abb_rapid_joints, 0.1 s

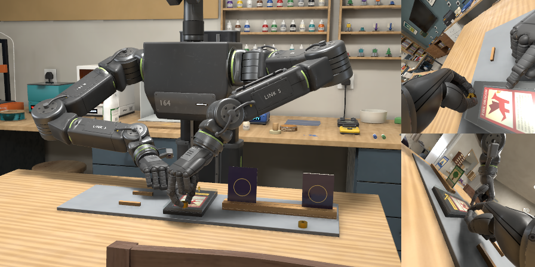R joints 60 28 -92 115 1 -47 69, 460 85 5, 32 32 -89, 63 63 45, 0, tips 28 65 79, 25 92 102, 4 34 54, -8 32 50, -19 31 46. L joints 99 49 -117 101 81 -34 19, 552 166 37, -2 1 -100, -77 63 2, 9, tips 15 -28 104, 20 -49 106, 5 -50 105, -8 -34 50, -18 -33 45. Torso joints 678. Base. Camera 1484 536 354, -93 -33 -17, -34 94 0
T_ROB_R: MoveAbsJ [59.6,28.3,-92.5,114.7,1.3,-46.8,69.3], vmax, fine, tool0;
T_ROB_R: g_MoveTo 0.0;
T_ROB_R: Set_thumb [27.7,65.5,79.5];
T_ROB_R: Set_index [24.5,91.6,101.7];
T_ROB_R: Set_middle [4.3,34.0,53.8];
T_ROB_R: Set_ring [-8.0,31.9,49.7];
T_ROB_R: Set_little [-18.6,31.2,46.0];
T_ROB_L: MoveAbsJ [99.2,49.1,-117.4,101.3,80.6,-33.9,18.7], vmax, fine, tool0;
T_ROB_L: g_MoveTo 8.9;
T_ROB_L: Set_thumb [15.5,-28.3,104.2];
T_ROB_L: Set_index [20.1,-49.2,105.6];
T_ROB_L: Set_middle [4.8,-50.4,105.5];
T_ROB_L: Set_ring [-8.3,-33.6,50.0];
T_ROB_L: Set_little [-17.8,-33.1,45.1];
Set_torso [678.2];
Set_base [0.0,0.0,0.0];

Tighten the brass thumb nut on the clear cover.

T_ROB_R: MoveAbsJ [60.1,28.1,-93.1,114.2,2.6,-47.1,68.9], vmax, fine, tool0;
T_ROB_R: Set_thumb [27.3,66.1,79.1];
T_ROB_R: Set_index [22.7,72.9,106.1];
T_ROB_R: Set_middle [4.3,34.0,53.7];
T_ROB_R: Set_ring [-8.2,31.4,50.4];
T_ROB_R: Set_little [-18.5,31.2,45.9];
T_ROB_L: MoveAbsJ [90.2,48.5,-105.3,90.0,111.0,-42.7,-35.2], vmax, fine, tool0;
T_ROB_L: g_MoveTo 0.0;
T_ROB_L: Set_thumb [13.1,-43.3,99.3];
T_ROB_L: Set_index [18.6,-40.3,102.0];
T_ROB_L: Set_middle [5.0,-40.9,101.5];
T_ROB_L: Set_ring [-8.3,-34.1,48.6];
T_ROB_L: Set_little [-17.6,-33.7,43.9];
Set_torso [677.3];
Set_base [-0.1,0.0,0.0];
